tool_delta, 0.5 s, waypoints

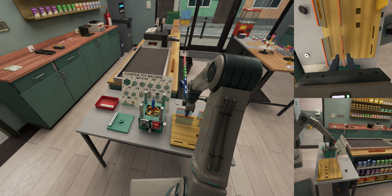R 269 609 534, 0 100 2, -22 2 -98, 24. Base. Head -1 41. Camera 734, 0 66 75, 100 0 0

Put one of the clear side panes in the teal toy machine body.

R501500550500500500500 E499500
